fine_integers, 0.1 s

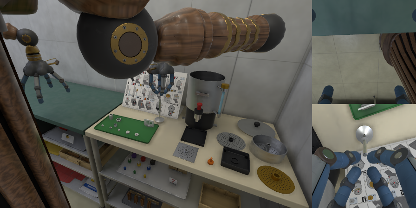R 613 -119 204, 0 0 -100, 87 50 0, 23, tips 0 -21 179, 21 0 179, 0 21 179, -21 0 179. L 354 475 188, 1 0 -100, 68 -74 0, 195, tips 0 110 179, 110 0 179, 0 -110 179, -110 0 179. Base. Camera -147 -403 548, 82 34 -46, 39 -92 2
61347,-11878,20368,15745,27181,60,2324,0,-2147,17875,2120,-7,17888,-8,2137,17898,-2108,14,17851,35441,47521,18814,29268,11413,126,19540,0,10976,17882,10983,0,17879,0,-10982,17879,-10984,0,17878,0,0,0

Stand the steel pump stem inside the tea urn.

61377,-11703,18309,15746,27179,66,2318,0,-2187,17864,2097,-5,17850,-6,2163,17846,-2171,0,17853,35430,47497,18835,29274,11415,137,19540,0,10979,17881,10985,0,17878,0,-10986,17877,-10984,0,17878,-3,-4,-4
